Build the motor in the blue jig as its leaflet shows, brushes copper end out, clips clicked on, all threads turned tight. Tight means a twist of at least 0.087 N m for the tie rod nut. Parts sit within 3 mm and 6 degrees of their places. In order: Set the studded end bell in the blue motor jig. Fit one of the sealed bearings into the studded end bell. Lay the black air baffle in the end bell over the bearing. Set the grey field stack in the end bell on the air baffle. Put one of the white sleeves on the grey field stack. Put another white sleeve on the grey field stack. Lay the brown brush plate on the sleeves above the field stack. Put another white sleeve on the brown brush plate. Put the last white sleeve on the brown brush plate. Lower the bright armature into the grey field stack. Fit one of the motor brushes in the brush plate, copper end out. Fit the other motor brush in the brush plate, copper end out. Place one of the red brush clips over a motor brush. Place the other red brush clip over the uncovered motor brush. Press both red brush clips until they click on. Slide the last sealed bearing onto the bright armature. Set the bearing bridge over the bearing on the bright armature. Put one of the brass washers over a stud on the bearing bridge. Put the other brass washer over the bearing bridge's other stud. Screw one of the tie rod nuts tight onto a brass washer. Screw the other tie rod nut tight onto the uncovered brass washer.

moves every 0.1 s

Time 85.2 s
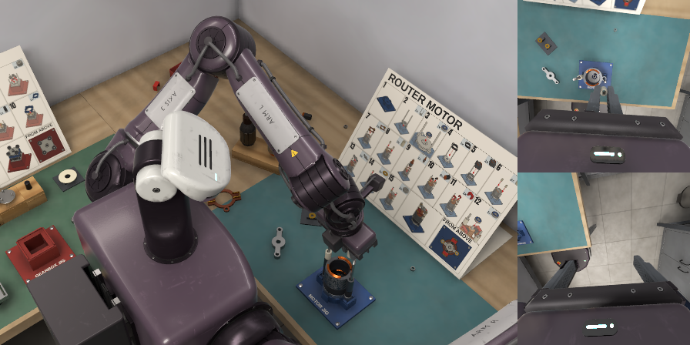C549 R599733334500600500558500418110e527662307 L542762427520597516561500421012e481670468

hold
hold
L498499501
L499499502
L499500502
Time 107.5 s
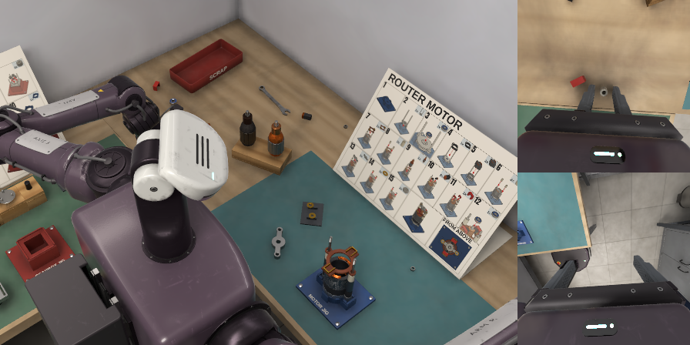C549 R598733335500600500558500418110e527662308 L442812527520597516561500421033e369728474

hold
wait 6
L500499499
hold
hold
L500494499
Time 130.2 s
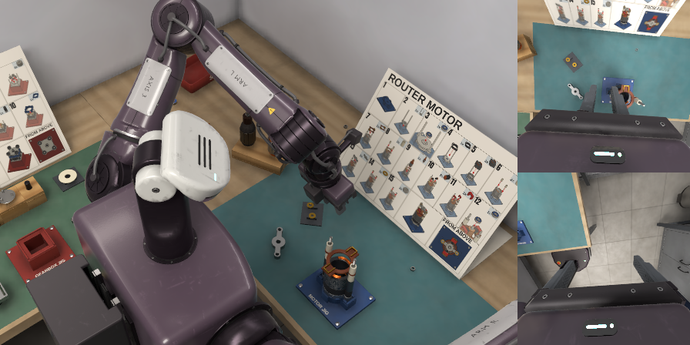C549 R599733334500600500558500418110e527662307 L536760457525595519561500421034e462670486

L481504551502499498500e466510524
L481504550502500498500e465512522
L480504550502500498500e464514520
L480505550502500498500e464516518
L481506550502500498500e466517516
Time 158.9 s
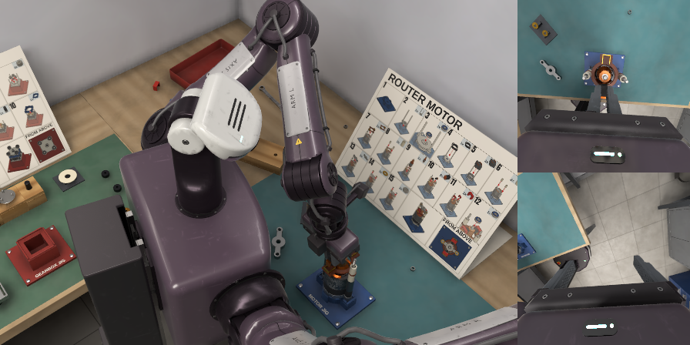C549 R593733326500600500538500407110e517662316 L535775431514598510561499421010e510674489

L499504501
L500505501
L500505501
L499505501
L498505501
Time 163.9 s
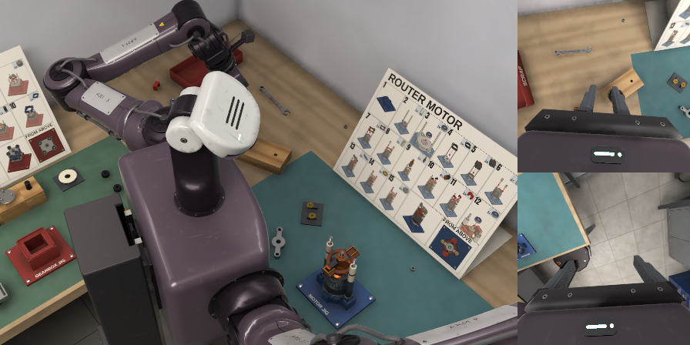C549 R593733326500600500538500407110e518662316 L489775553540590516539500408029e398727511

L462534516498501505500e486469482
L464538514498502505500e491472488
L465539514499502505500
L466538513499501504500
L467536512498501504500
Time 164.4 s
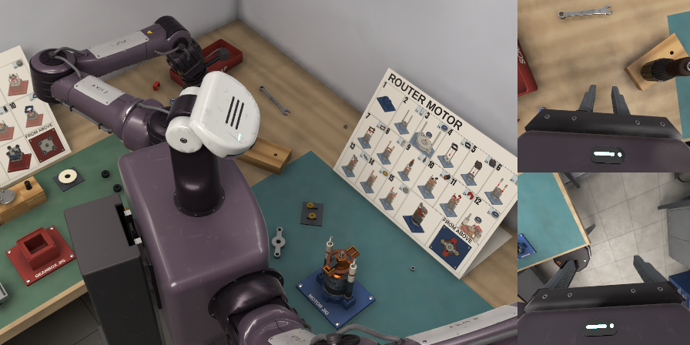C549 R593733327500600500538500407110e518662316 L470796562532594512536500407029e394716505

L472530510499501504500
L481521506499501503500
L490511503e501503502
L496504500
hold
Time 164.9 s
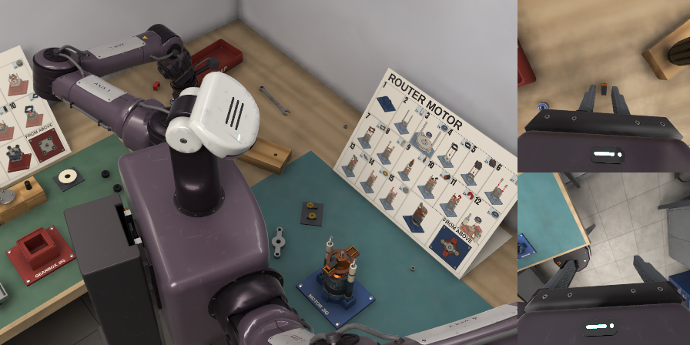C549 R593733327500600500538500407110e518662316 L463805565529595510535500406029e394716506

hold
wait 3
L500499499
L500499498
hold
hold
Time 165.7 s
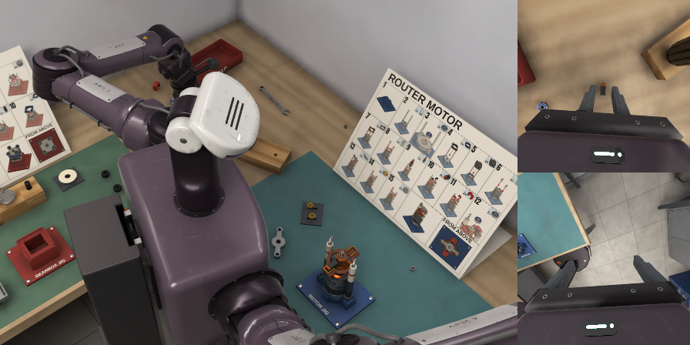C549 R593733327500600500538500407110e518662316 L463805564529595510535500406029e394716506

L499503499500499500500
L498507499
L499511499501499500500
L499514499501498500500
L499511499
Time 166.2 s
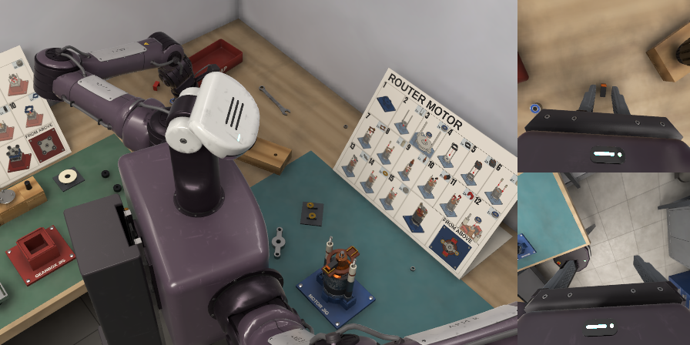C549 R593733327500600500538500407110e518662316 L463810564528595512537500407029e395716506

L499507500
L499503499
hold
hold
L500499499500500500471
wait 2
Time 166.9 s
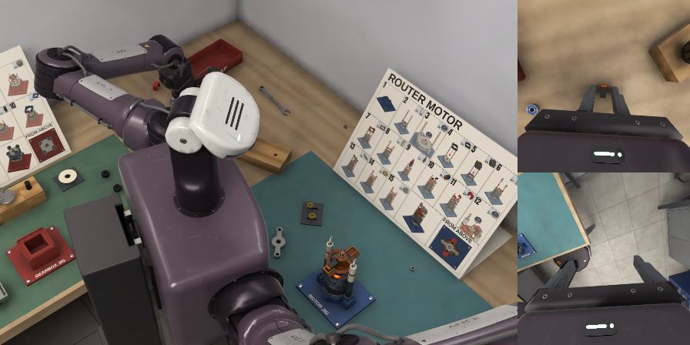C549 R593733327500600500538500407110e518662316 L463812564528595512537500407029e395716507

hold
hold
hold
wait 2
L499495500
L500489499
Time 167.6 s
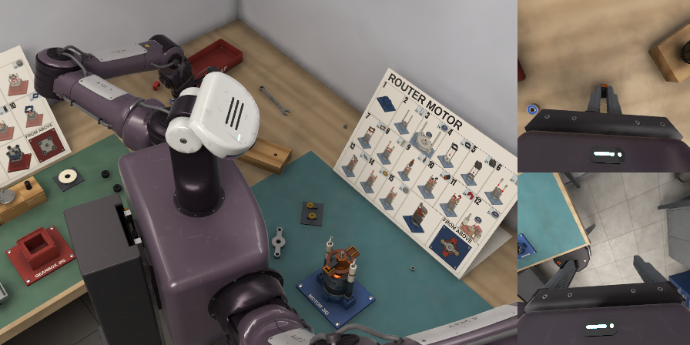C549 R593733327500600500538500407110e518662316 L463811564528595512537500407010e395716507

L506481497500500499500e496501496
L513473495501499498500e496502495
L522468492502499496500e498500496
L530465489502499495500e498502498
L535463487502498494500e501503501
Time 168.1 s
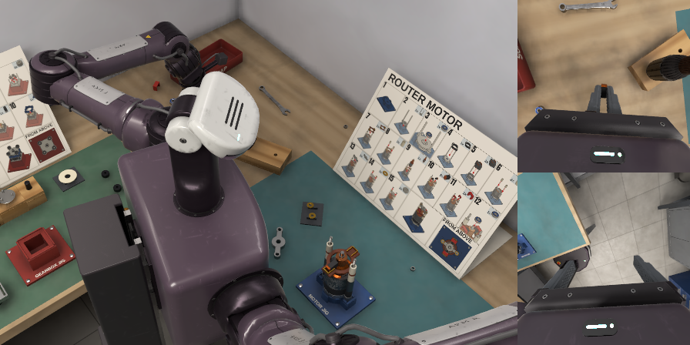C549 R593733326500600500538500407110e518662316 L473796561533593514539501408010e393717505

L537464486502498494500e504504505
L537465486502499494500e506505508
L538466486503499494500e507505511
L541473483503498494500e510504515
L543481481503498494500e514504519
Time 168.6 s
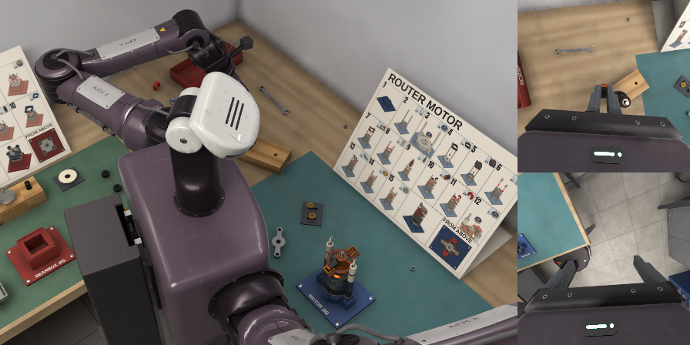C549 R593732326500600500538500407110e518662316 L494778553543588520542500409010e397719509

L545488478503498494500e517504522
L546493475503498493500
L546495472503498494500
L544495470503497495500
L542495467502497495500
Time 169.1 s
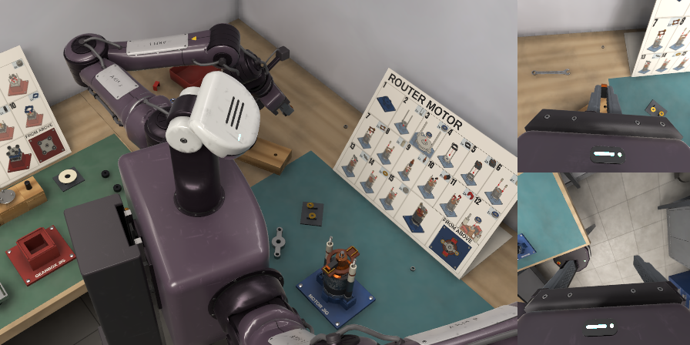C549 R593733326500600500538500407110e518662316 L519774539551582527546501411010e410719523

L539495464501498496500
L534495460501498498500
L530494459501497499500
L520495468
L511497478500498500500
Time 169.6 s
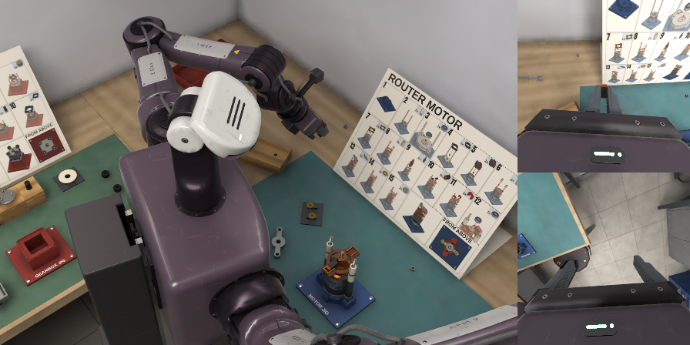C549 R593733326500600500538500407110e518662316 L537771518553579531550501413010e439720537

Re502500502 L507498481e532495506
L507498481499499500500e530485503
L507497482e529477501
L508497474499499502500e540467498
L510497461498498503500e556454491
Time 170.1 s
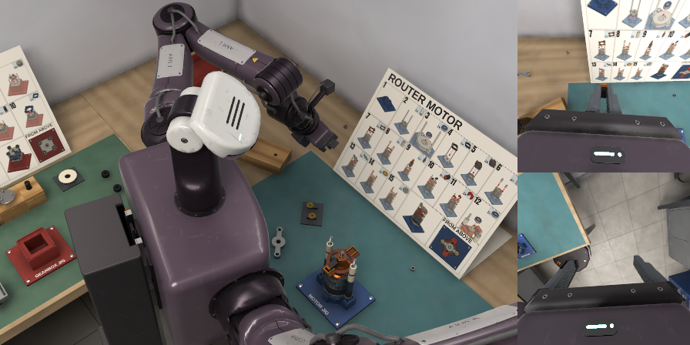C549 R593732326500600500538500407110e518662316 L542770507551580531552500414010e457710538

L510495453498497504500e565446480
L507495448497497505500e562447469
L503495445496498505500e553449460
L500495445496498505500e543450453
L498495446495498506500e533454448
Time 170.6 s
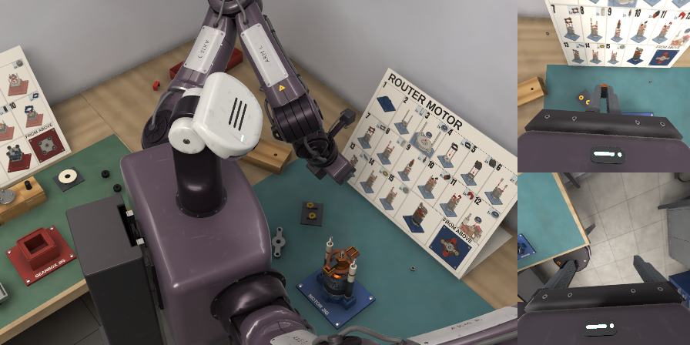C549 R593733326500600500538500407110e517662316 L545768479542586529556501417010e488680519

L496496447495498506500e523459447
L495496447495498506500e518469451
L493497447494498507500e519485460
L493500448494498507500e522496468
L493505453495498506500
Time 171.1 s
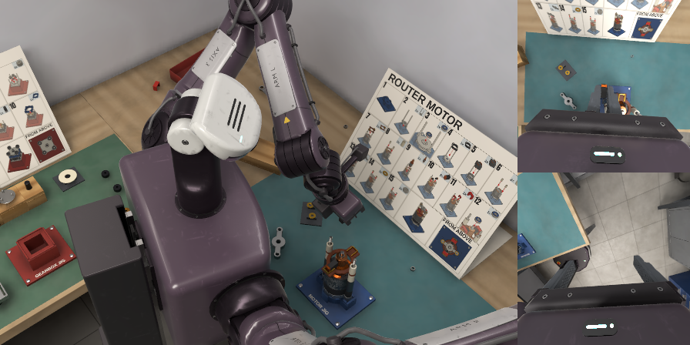C549 R593733326500600500538500407110e517662316 L543767452531592524560501420010e499666494

L493507462496499505500
L495507474497499503500
L497505486497499502500
L497502495498500501500
hold
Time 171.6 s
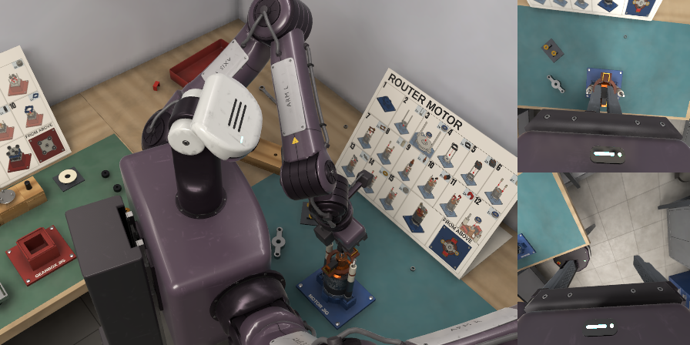C549 R593733326500600500538500407110e517662316 L541770436524595519561500421010e506669487

hold
L499500501
L501500501
L505500503
L508501506
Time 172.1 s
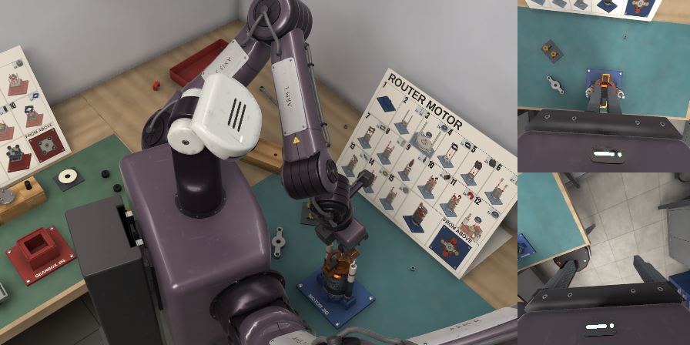C549 R593733326500600500538500407110e517662316 L542770437524595519561501421010e506669487

L510506507500500499500
L508509505
L503509503
L500506501
hold
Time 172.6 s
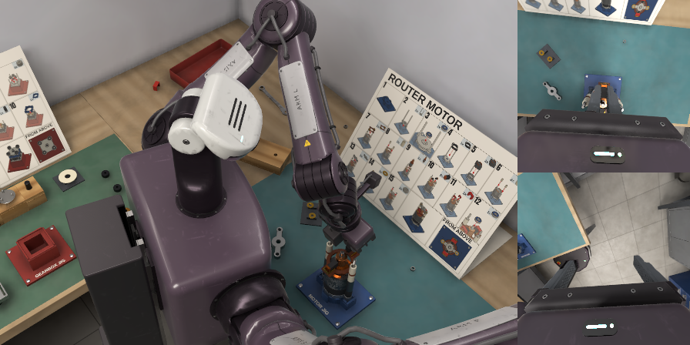C549 R593733326500600500538500407110e517662316 L546774439524595519561500421010e508671487

L498500500
hold
hold
hold
hold
L498500502
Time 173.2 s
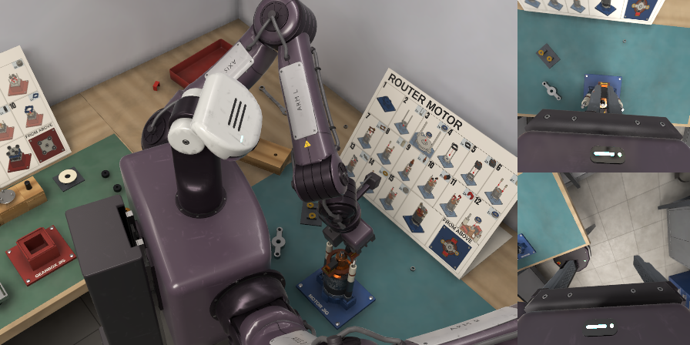C549 R593733326500600500538500407110e517662316 L545774439524595519561500421010e509671487

hold
hold
hold
L498499500
L498498499501499500500
hold
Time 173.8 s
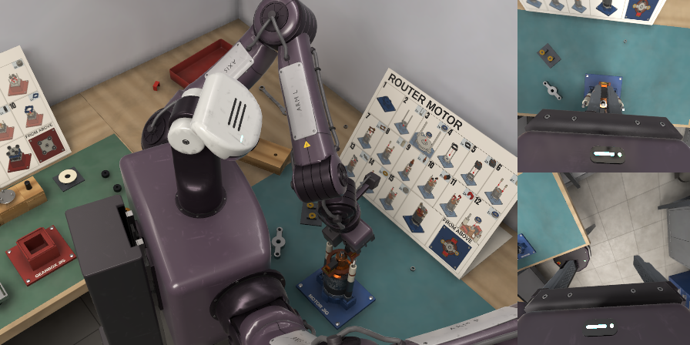C549 R593733326500600500538500407110e517662316 L545774439524595520562501421010e509671487

L499499500500500500500
hold
hold
L498500501
L498502500
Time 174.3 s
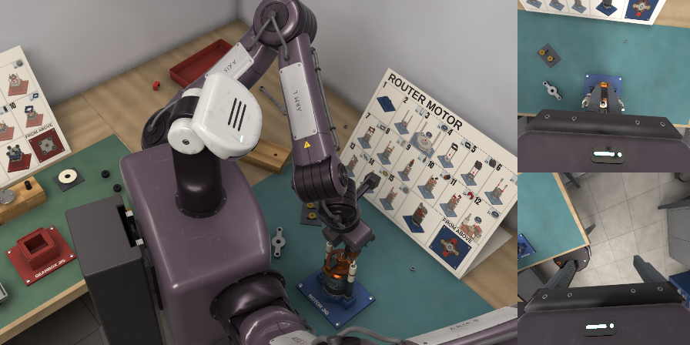C549 R593733326500600500538500407110e517662316 L545774439524595520562501421010e509671487

L498504500
L498505500
L498505500499500500500
L498505500e501501498
L499505501
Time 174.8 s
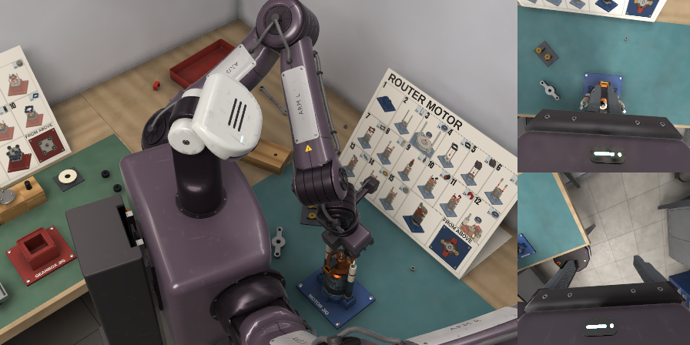C549 R593733326500600500538500407110e517662316 L545778439524595519562500421010e510672486

L499505501
L498505500
L498504500
hold
hold
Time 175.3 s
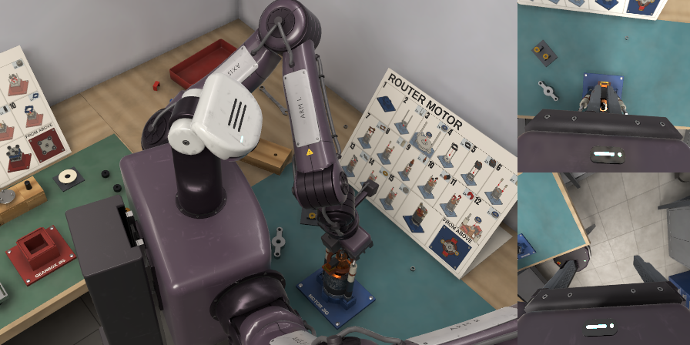C549 R593733326500600500538500407110e517662316 L545780439524595519562500421010e511673485

L499499501500500500510
hold
hold
hold
hold
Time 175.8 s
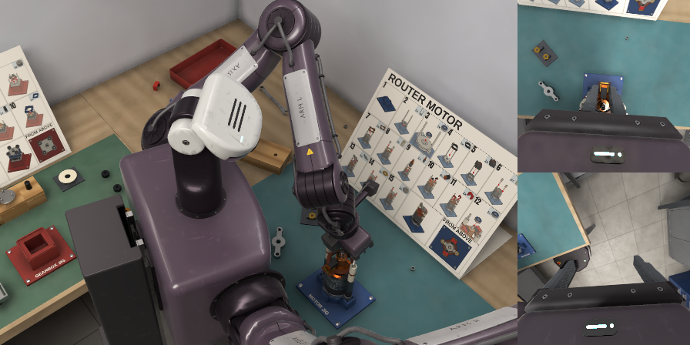C549 R593733326500600500538500407110e517662316 L545779439524595519562500421020e511673486

hold
L498499500
R498495501e503495501 L498495500e501496499
R498487501e503488501 L498488501e501489499
R498480500e503482501 L499482501e501482499
R498476500e503479502 L498477501e500479500
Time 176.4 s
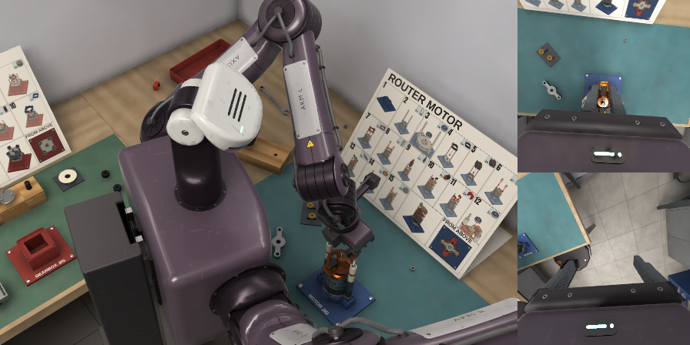C549 R593726326500600500538500407110e517657317 L545773439524595519562500421020e511668486

R498473501e503477504 L498473500e499478501
R499476501e503478503 L499476500e500479500
R499478501e503479502 L499478501e500480499
R498479501e503480501 L499479501e501480499
R498479501e503480501 L498479500e501480499
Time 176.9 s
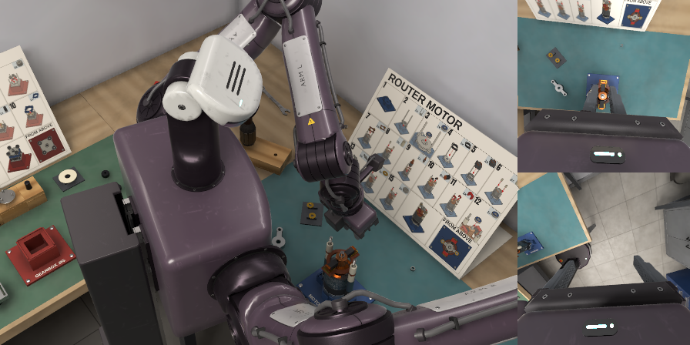C549 R593714326500600500538500407110e517645317 L545760439524595519562500421020e510656486

R498480501e503481500 L498481500e502481499
R498480500e503480501 L498480501e501481499
R498479500e503480501 L499480501e501481499
R498481501e503481500 L499482501e502482499
R498486501e504484497 L498487500e504484498
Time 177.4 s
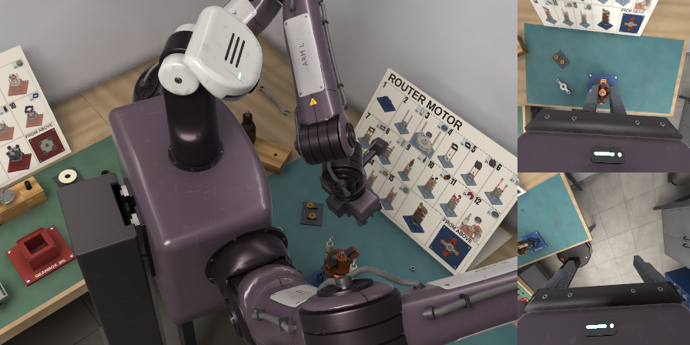C549 R593703326500600500538500407110e517634317 L545750439524595519562500421020e510645486

Re504491498 L498494500e504492498
hold
hold
hold
hold
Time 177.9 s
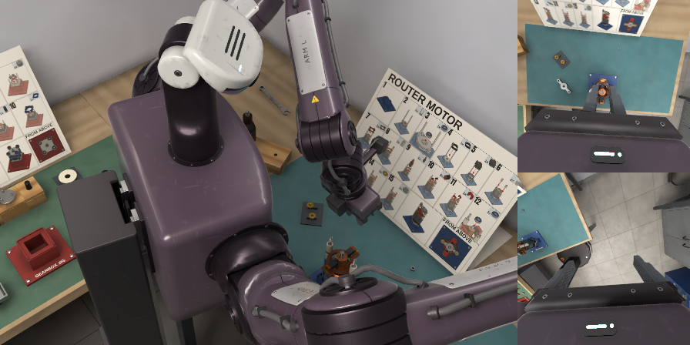C549 R593703326500600500538500407110e517632316 L545750439524595519562500421020e511643485

R498498501 L495501507500499500522
L492504516
L487509528499498500500
L483514539499496500500
L480517546499495501500e484507534
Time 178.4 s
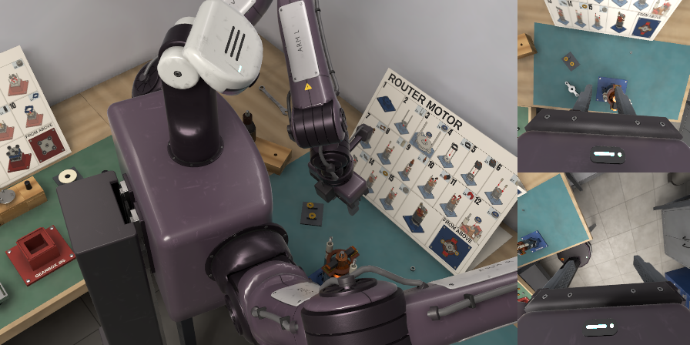C549 R593703326500600500538501407110e517632316 L540754450523595519565500424042e508645495

L478517548499495501500
L476517547499495501500
L475517547499495501500e472520543
L474517546500495501500e467533550
L473518546500495501500e460538548
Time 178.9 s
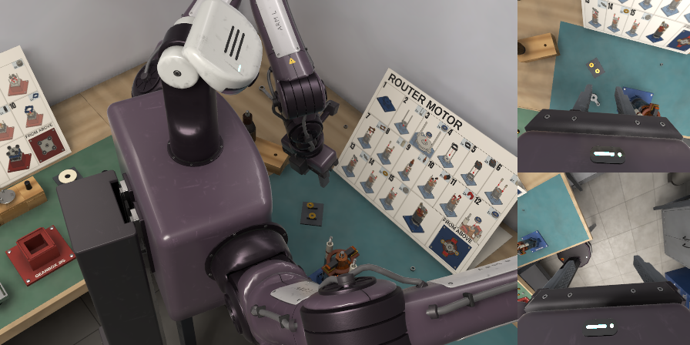C549 R593703326500600501538501407110e517632316 L527765479519596519572500431042e493655520

L471519545499495501500e450537542
L469519543499495500500e440541537
L467519541500495500500e431547530
L465518540500495501500
L463518537499495501500
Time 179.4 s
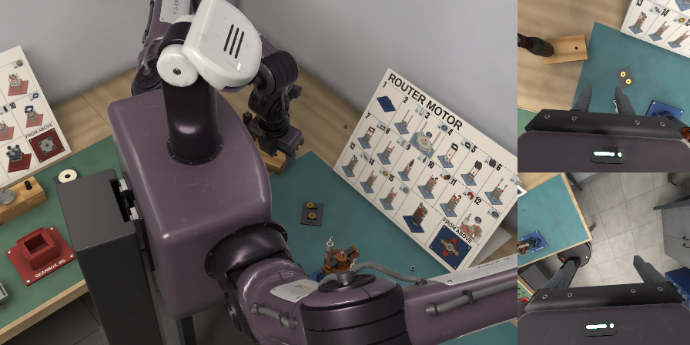C549 R593703326500600500538500407110e517632316 L510776502515597519578500438042e457679538

L464518532499495500500
L463518529499495500500
L461518528499495501500e427534469
L457519527499495501500e436516461
L454519527500495501500e443502458
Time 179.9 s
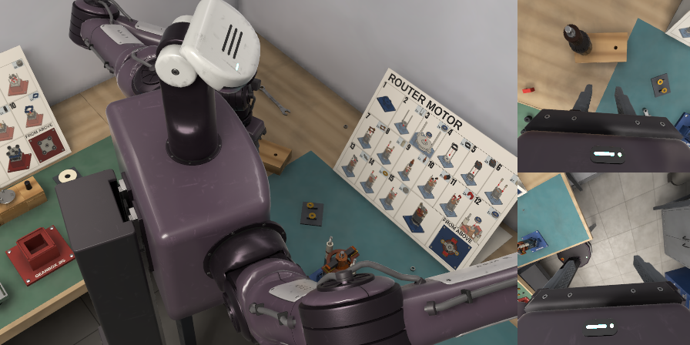C549 R593703326500600500538500407110e518632316 L488786518512598518584499445042e414698525

L454518525500495501500e451500457
L452518523499495501500e458499455
L452518521499495500500e466498455
L451518519499495500500e475491462
L451518517499495500500e484477476
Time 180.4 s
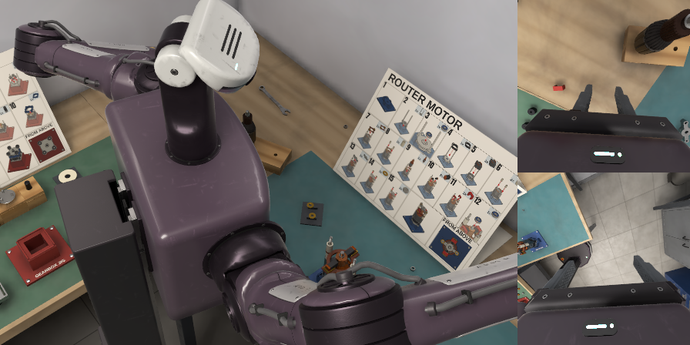C549 R593703326500600500538500407110e518632316 L465796530510598517588500453042e392696502

L451518516499495500500e493468488
L452517515499496501500e501466500
L455516514500496501500e504471504
L464512511500497500500e503484502
L475508507500498500500e499496497
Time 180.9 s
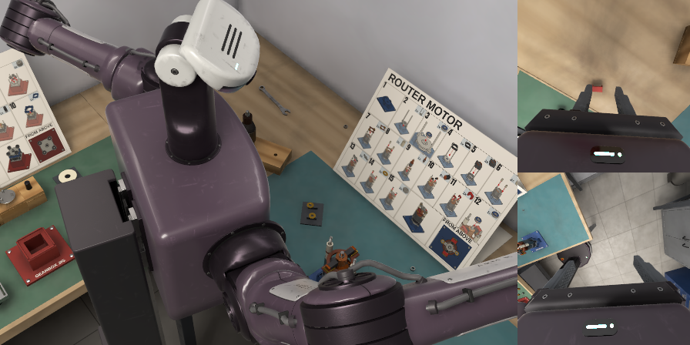C549 R593703327500600500538500407110e518632317 L439805539507598516592500460042e391681500

L487504503e499500498
L496501500500499500500
hold
L500499499
hold
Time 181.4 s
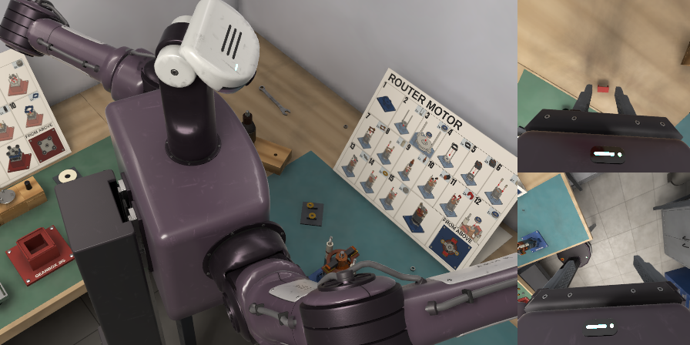C549 R593703327500600500538500407110e518632317 L437806539507598516592500461042e391681499

L499502499
L498506498500499500500
L498510497500498500500
L499513497500498500500
L499512499500498500500
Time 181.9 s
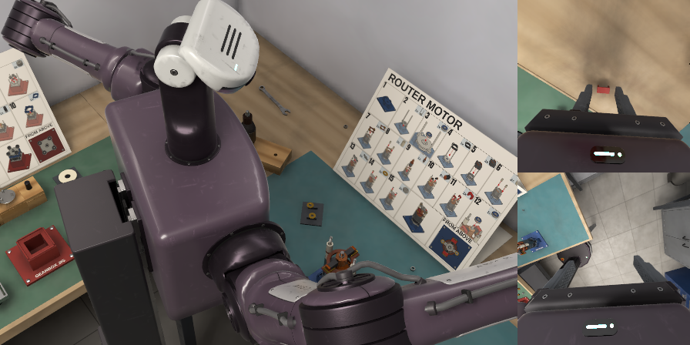C549 R593703326500600500538500407110e518632317 L437811538506599516593500464042e392683501

L499508499
L499504499
hold
hold
L500499499500500500460
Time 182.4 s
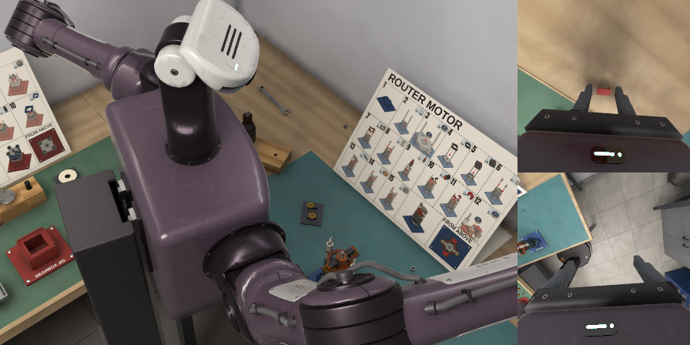C549 R593703326500600500538500407110e518632317 L437812538506599516593500464042e392685503

L500500499500500500460
L499500500500500500460
L499499500500500500465
L499499499e498502497
hold
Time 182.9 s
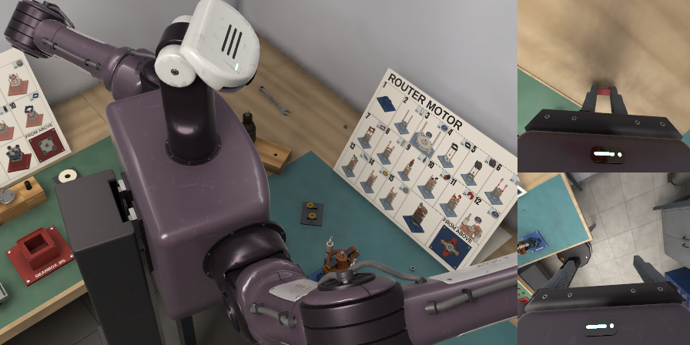C549 R593703327500600500538500407110e518632317 L437812538506599516594500465023e392685502

hold
hold
hold
hold
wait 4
L499500499
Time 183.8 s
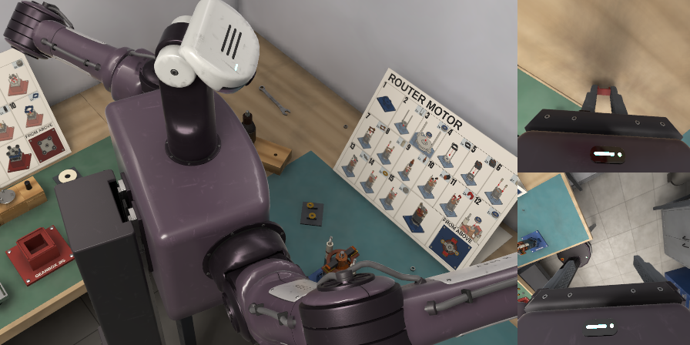C549 R593703326500600500538500407110e518632317 L437812538506599516593500464023e392685502

hold
L500500499
hold
hold
L499494499
L501488498
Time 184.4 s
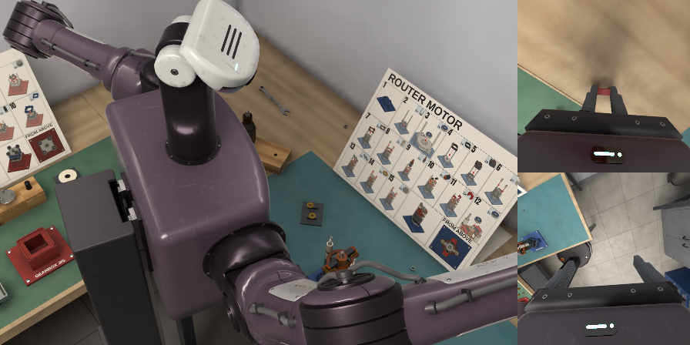C549 R593703327500600500538500407110e518632317 L437811538506599516593500464023e392685502

L509483495500501500500
L518481491500502500500
L532481485500504500500e501499502
L543483480500505500500e505505510
L548484478500505500500e511506519
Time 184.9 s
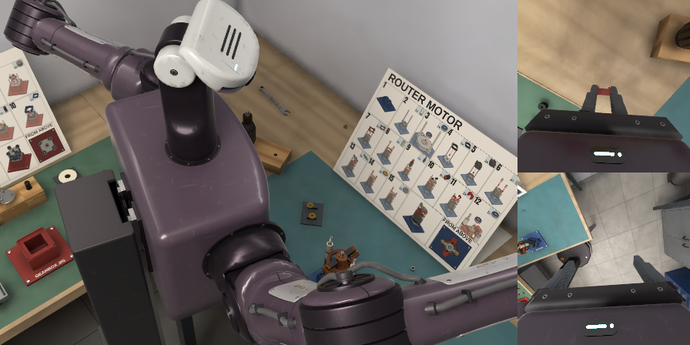C549 R593703326500600500538500407110e518632317 L454801530507599516591500459023e392683503

L548484477500505500500e516510526
L548484475500506500500e521512530
L548484473500506500500e529513535
Re500500499 L546484471500506500500e537513539
L545483470500506500500
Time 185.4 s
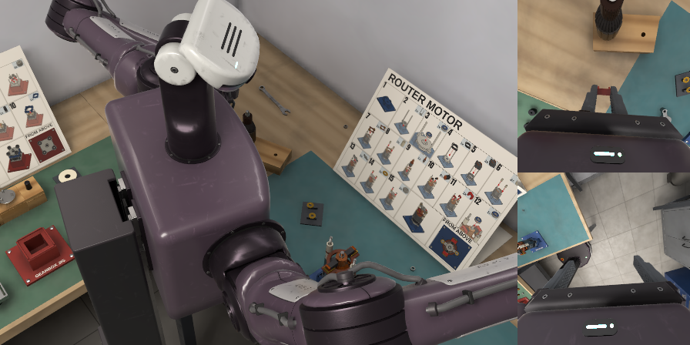C549 R593703326500600500538500407110e518631316 L480792515509598515586500449023e406689520

L542484467499506500500
L542482465500505500500
L539483462500505500500
L537483460500506500500
L534483457499506500500e588496513
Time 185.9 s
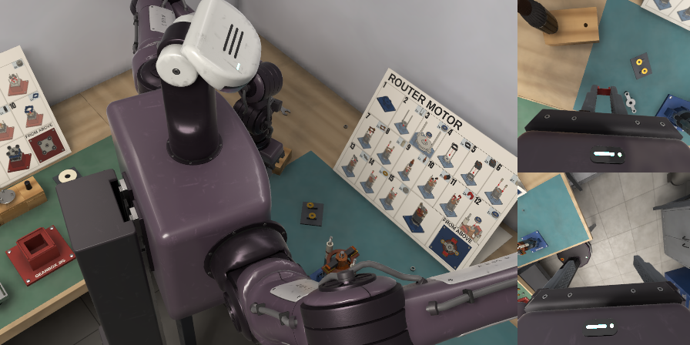C549 R593703327500600500538500407110e518632316 L502783495510599514579500439023e445693538

L533483454499505499500e595482502
L529483453500505500500e598467486
L526483451500506500500e592457471
L523483451500506500500e579456459
L521483449500506500500e566460452
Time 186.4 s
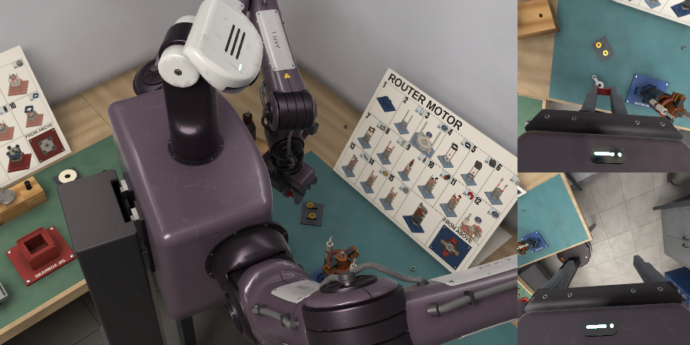C549 R593703326500600500538500407110e517632316 L517774469512598513573500431023e494675527

L518484448499506500500e552469450
L516485448499506500500e542480450
L515488448499506500500e535479447
L514494449499506500500e529485447
L512505453500505500500
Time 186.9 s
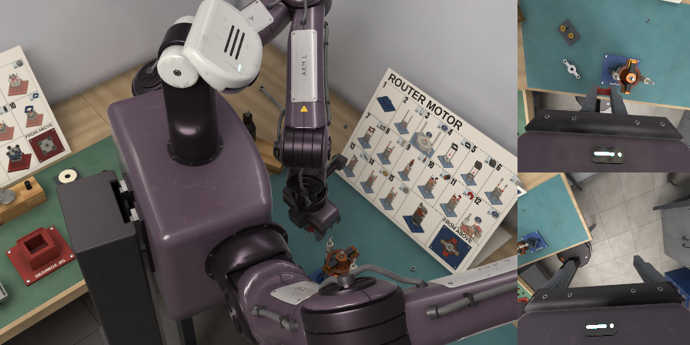C549 R593703326500600500538500407110e517632316 L526768440513598512565501424023e517662497

L510514458500504500500
L507514470499503499500
L504511482499502499500
L501506493
hold
